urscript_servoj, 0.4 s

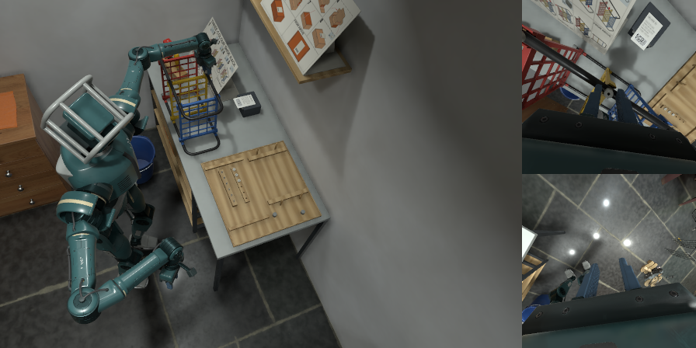R joints 116 70 -117 125 -95 94 -118, 367 -345 366, 3 -27 -96, -16 -95 26, 36. L joints 108 100 -103 69 82 -85 22, 281 733 350, 8 12 -99, 80 -60 0, 26. Torso joints 502. Base. Camera 537 -702 1854, 6 51 -86, 98 13 14
servoj([2.0243, 1.2200, -2.0505, 2.1808, -1.6606, 1.6405, -2.0659]) # right
rq_move(171) # right
servoj([1.8802, 1.7513, -1.7993, 1.2083, 1.4353, -1.4908, 0.3877]) # left
rq_move(194) # left
set_torso([0.502])
set_base([0.000, 0.000, 0.0000])

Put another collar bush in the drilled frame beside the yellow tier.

servoj([1.8858, 1.7475, -1.7707, 1.2078, 1.4232, -1.5224, 0.3868]) # left
set_base([0.000, 0.000, 0.0002])
